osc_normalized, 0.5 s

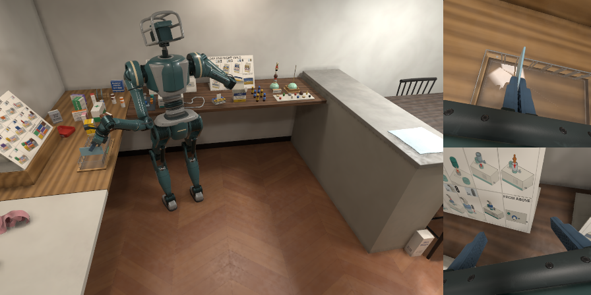R 412 -351 987, 64 8 -76, 13 -99 1, 110. L -226 569 896, 21 59 -78, 95 -32 1, 2. Base. Camera -1645 493 1776, 72 -39 -58, -47 -88 1

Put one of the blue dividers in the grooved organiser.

[0.000, 0.000, 0.000, 0.000, 0.000, 0.000, -1.00, 0.003, -0.008, -0.143, 0.000, 0.000, 0.000, 0.99, 0.000, 0.000, 0.000]
